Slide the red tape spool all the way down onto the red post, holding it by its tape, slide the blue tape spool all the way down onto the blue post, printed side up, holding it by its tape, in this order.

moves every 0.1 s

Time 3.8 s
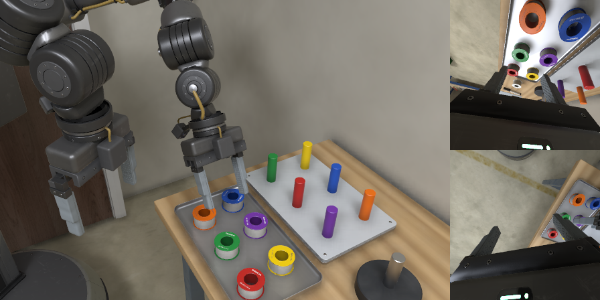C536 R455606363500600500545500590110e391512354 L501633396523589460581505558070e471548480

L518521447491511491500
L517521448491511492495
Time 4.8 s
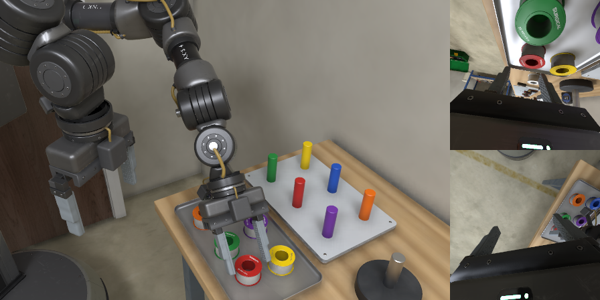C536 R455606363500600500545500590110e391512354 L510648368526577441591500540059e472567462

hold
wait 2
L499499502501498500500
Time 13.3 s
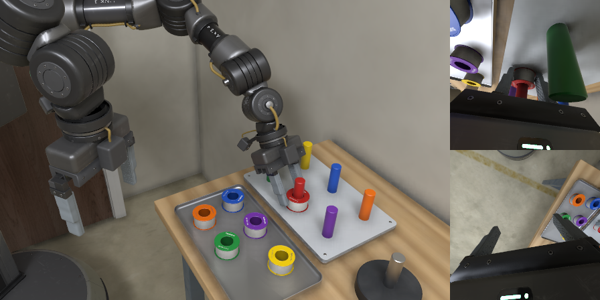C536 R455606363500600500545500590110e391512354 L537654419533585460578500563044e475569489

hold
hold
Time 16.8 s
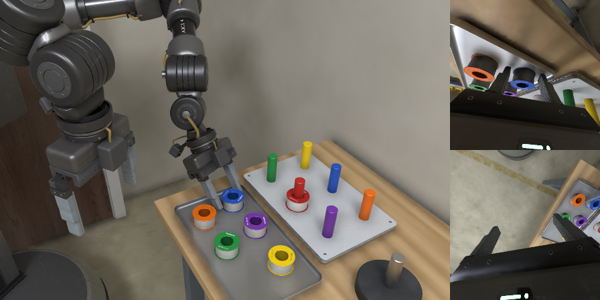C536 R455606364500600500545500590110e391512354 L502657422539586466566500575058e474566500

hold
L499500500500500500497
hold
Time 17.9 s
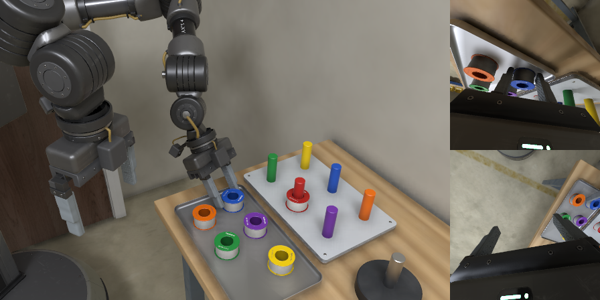C536 R455606364500600500545500590110e391512354 L502657422539586466566500575044e474566500

hold
L500499500500500500497
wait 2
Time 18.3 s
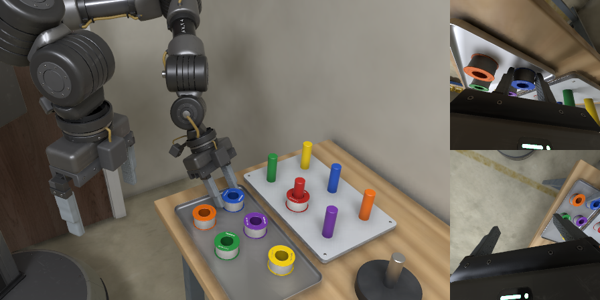C536 R455606363500600500545500590110e391512354 L502657422539586466566500575044e474566500

hold
hold
L500491500
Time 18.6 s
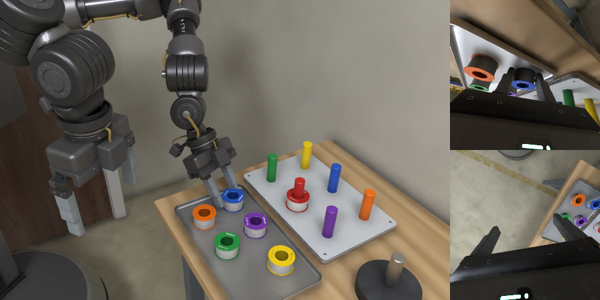C536 R455606363500600500545500590110e391512354 L502657422539586466566500575044e474566500

L500480500
L504466500
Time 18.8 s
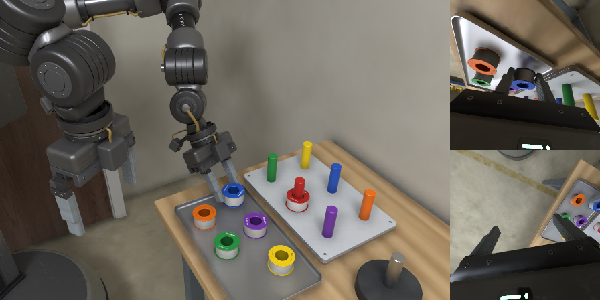C536 R455606363500600500545500590110e391512354 L502652422539586466566500575044e473563501

L511457501500501500500e494472506
L523456503500502500500
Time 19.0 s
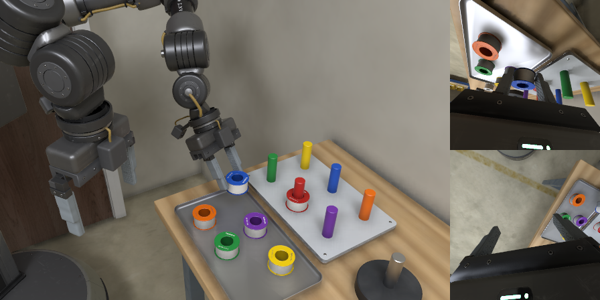C536 R455606363500600500545500590110e391512354 L505642423538586465567500574044e472558502

L535462505500503500500
L545474507500504500500
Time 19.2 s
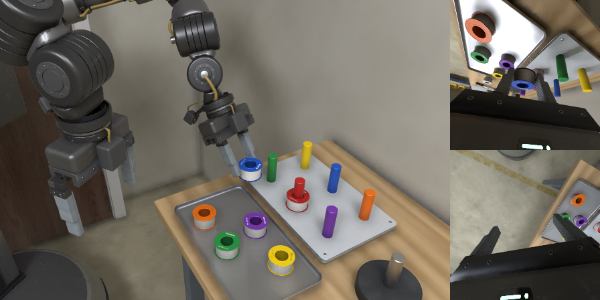C536 R455606363500600500545500590110e391512354 L513635424538586464569500573044e471554504

L552485508500504500500
L555492508500504500500e502502490
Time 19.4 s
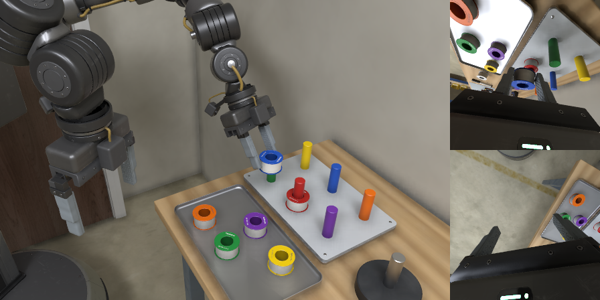C536 R455606364500600500545500590110e391512354 L525633426536586463571500571044e471554503

L554494508500505500500e504503482
L556494508500505499500e505506476
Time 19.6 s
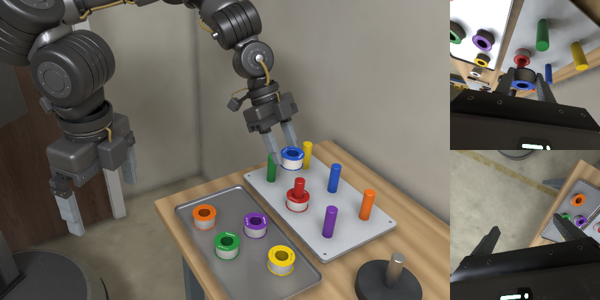C536 R455606363500600500545500590110e391512354 L536632427534586462574500568044e472554500

L555496508500504499500e506510468
L552498508500504499500e506515461
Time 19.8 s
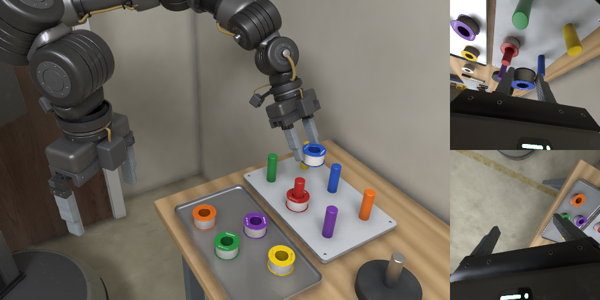C536 R455606364500600500545500590110e391512354 L548631429533586461576500565044e473556493

L546498507500504500500e505522455
L533499505e503522459
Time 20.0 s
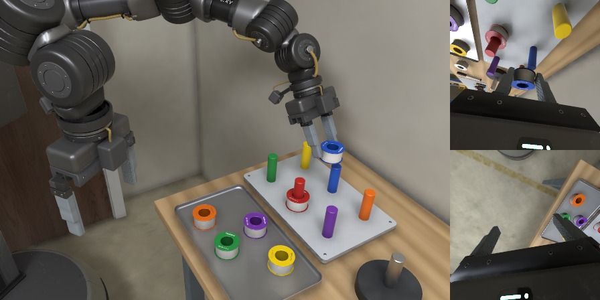C536 R455606364500600500545500590110e391512354 L557630431531586460578501563044e474561484

L520501502500501499500e501518470
L509501501
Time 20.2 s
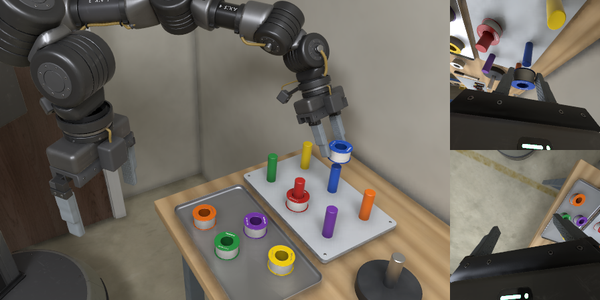C536 R455606363500600500545500590110e391512354 L560631431532586459578501562044e474564477

L503501501
L501500500
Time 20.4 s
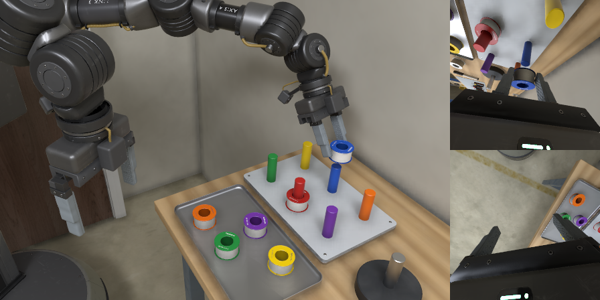C536 R455606363500600500545500590110e391512354 L560631431532586459578500562044e474565476

hold
hold
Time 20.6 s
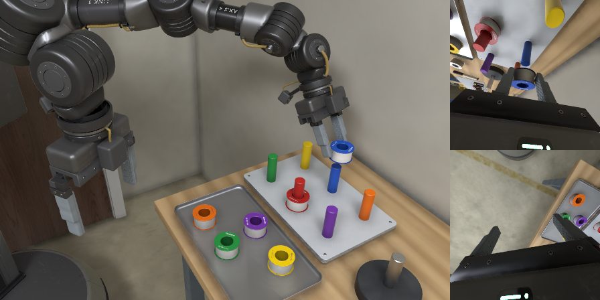C536 R455606364500600500545500590110e391512354 L560631431532586460578500563044e474566476

L500500500
hold
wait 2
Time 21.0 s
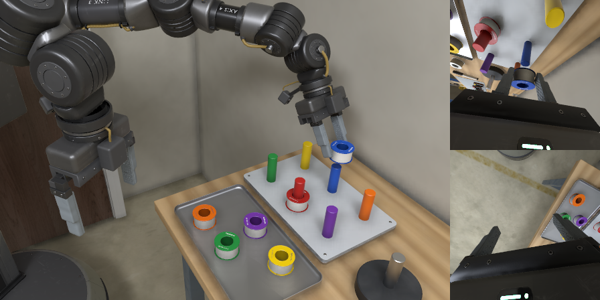C536 R455606364500600500545500590110e391512354 L560631431532586460578500563044e474566476

L498506501
L496512502500500499500
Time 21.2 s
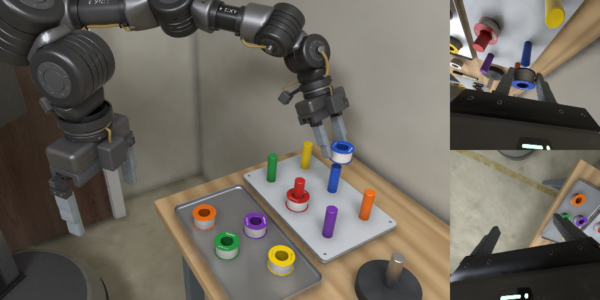C536 R455606363500600500545500590110e391512354 L560632431532586460578500563044e474566476

L497513502
L499510501
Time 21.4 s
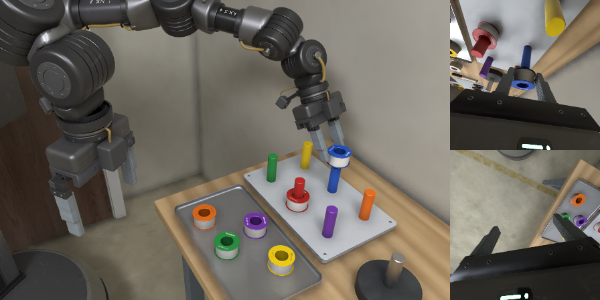C536 R455606364500600500545500590110e391512354 L559635432533585460578500563044e475567479

L499508500
L500508499
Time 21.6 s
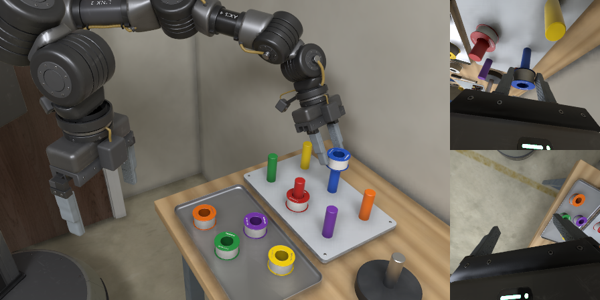C536 R455606364500600500545500590110e391512354 L559636432533585460578500563044e475568479

L500510500
L500513500
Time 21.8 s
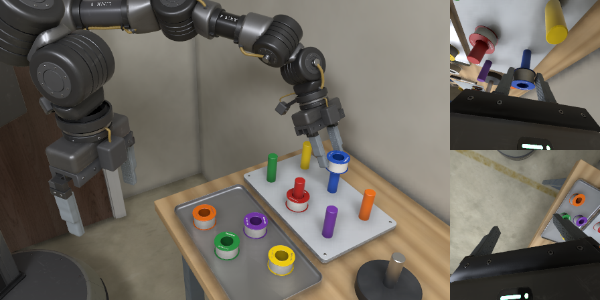C536 R455606363500600500545500590110e391512354 L559638431533585460578500563044e475569479

L500518500
L500523500
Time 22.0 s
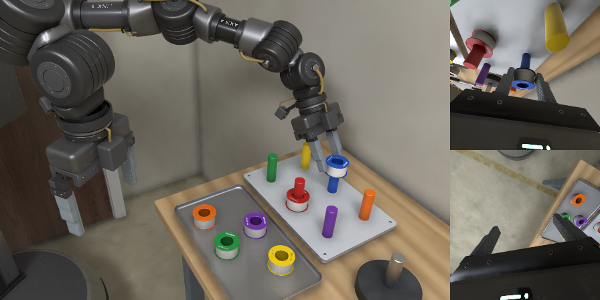C536 R455606364500600500545500590110e391512354 L559642431533585460578500563044e475572478

L499525500
L500524500
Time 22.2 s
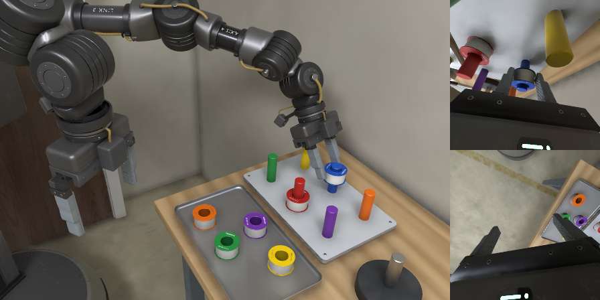C536 R455606363500600500545500590110e391512354 L559647432533585460578500563044e475575478

L500520500
L500515500
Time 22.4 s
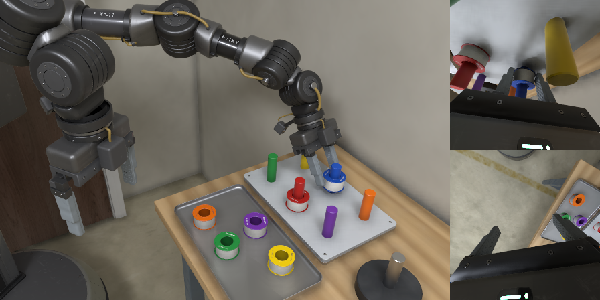C536 R455606364500600500545500590110e391512354 L559651432533585460578500563044e475579477

L500508500
L499505500
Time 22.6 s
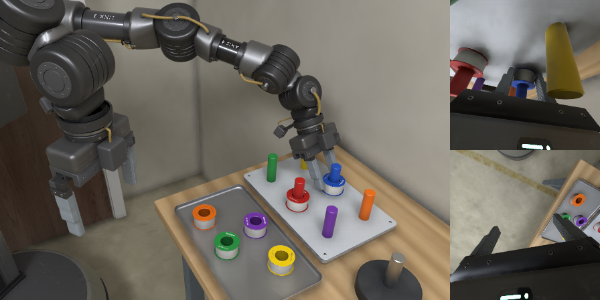C536 R455606363500600500545500590110e391512354 L559654432533585460578500563044e475580476

hold
L500501500
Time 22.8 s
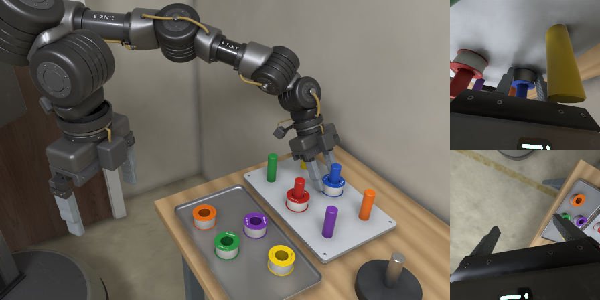C536 R455606364500600500545500590110e391512354 L559654431533585459578500563044e475581476

hold
hold
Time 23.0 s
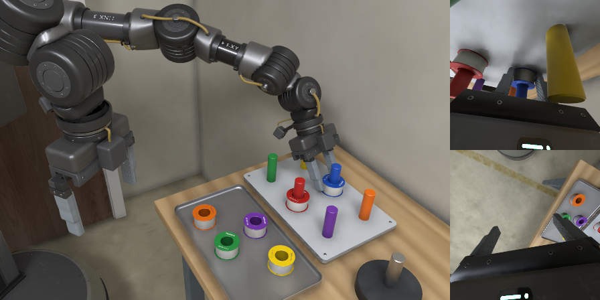C536 R455606363500600500545500590110e391512354 L559654431533585459578500563044e475581476

L500501500500500500514
hold
hold
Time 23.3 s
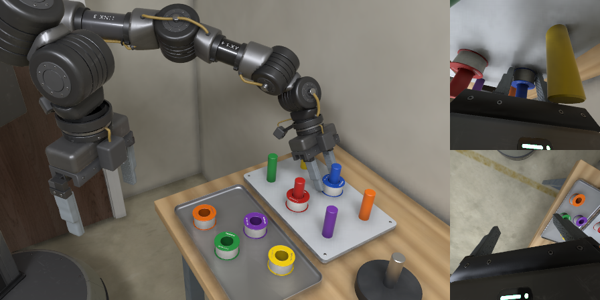C536 R455606364500600500545500590110e391512354 L559654431533585459578500563044e475581476

hold
L500498500
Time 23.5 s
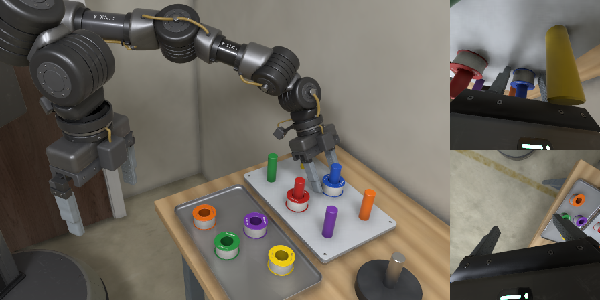C536 R455606364500600500545500590110e391512354 L559655432533585459578500563058e475581476

L500490500
L500479500
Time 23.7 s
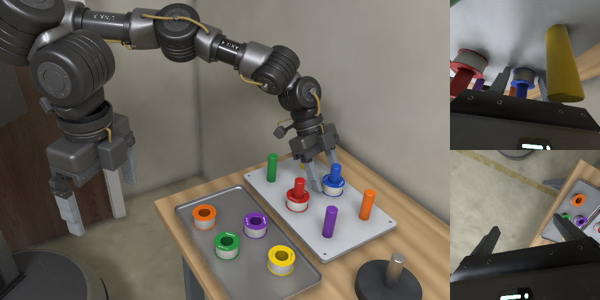C536 R455606363500600500545500590110e391512354 L559653432533585459578500563058e475580477

L499465501
L497454503
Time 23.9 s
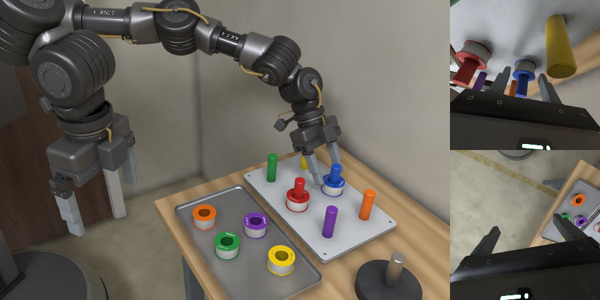C536 R455606363500600500545500590110e391512354 L559647432533585459578500563058e475575479

L492452508
L489456513e497463531
